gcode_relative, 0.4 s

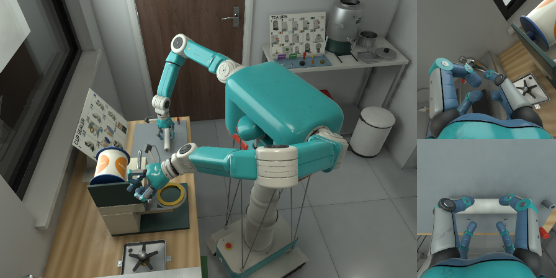R 290 -506 58, 0 0 -100, -94 -35 0, 60, tips 0 -37 123, 37 0 123, 0 37 123, -37 0 123. L 605 45 428, 87 -26 -41, -31 -95 -5, 6, tips 0 0 123, 19 0 91, 0 -19 91, -19 0 91. Base. Camera 660 670 1190, -34 -63 -70, -87 49 -3

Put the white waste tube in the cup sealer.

T1 G91 G1 X0.4 Y-0.1 Z-23.6 A0.0 B0.0 C0.0 S60.3
T2 G91 G1 X0.0 Y0.0 Z0.0 A0.0 B0.0 C0.0 S6.4
